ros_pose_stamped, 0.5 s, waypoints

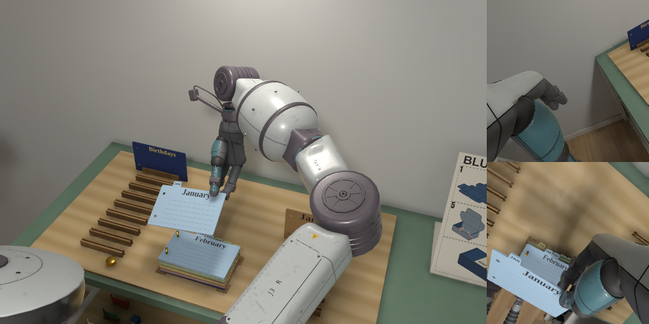R 699 -159 199, -88 9 -46, 44 -20 -87, 0, tips 21 48 153, 34 67 155, 9 67 154. L 632 493 243, 0 0 -100, -100 0 0, 119, tips 21 13 152, 30 -130 154, 6 -130 154. Base. Camera -190 -407 985, 78 16 -61, 21 -98 1
right_pose: {position: {x: 0.6988, y: -0.1590, z: 0.1994}, orientation: {x: -0.677, y: -0.523, z: 0.376, w: 0.356}}
right_gripper: {position: 0.0000}
right_thumb: {thumb_x: 0.0212, thumb_y: 0.0483, thumb_z: 0.1529}
right_index: {index_x: 0.0337, index_y: 0.0669, index_z: 0.1546}
right_middle: {middle_x: 0.0093, middle_y: 0.0668, middle_z: 0.1542}
left_pose: {position: {x: 0.6316, y: 0.4929, z: 0.2428}, orientation: {x: 0.707, y: -0.707, z: 0.000, w: 0.000}}
left_gripper: {position: 0.1190}
left_thumb: {thumb_x: 0.0214, thumb_y: 0.0135, thumb_z: 0.1519}
left_index: {index_x: 0.0299, index_y: -0.1296, index_z: 0.1536}
left_middle: {middle_x: 0.0058, middle_y: -0.1301, middle_z: 0.1545}
base: {forward: 0.0000, left: 0.0000, turn_left: 0.000}

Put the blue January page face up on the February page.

right_pose: {position: {x: 0.6873, y: -0.1866, z: 0.1455}, orientation: {x: -0.597, y: -0.439, z: 0.489, w: 0.459}}
right_thumb: {thumb_x: 0.0231, thumb_y: 0.0613, thumb_z: 0.1484}
right_index: {index_x: 0.0320, index_y: 0.0613, index_z: 0.1525}
right_middle: {middle_x: 0.0086, middle_y: 0.0609, middle_z: 0.1515}
left_pose: {position: {x: 0.6316, y: 0.4930, z: 0.2426}, orientation: {x: 0.707, y: -0.707, z: 0.000, w: 0.000}}
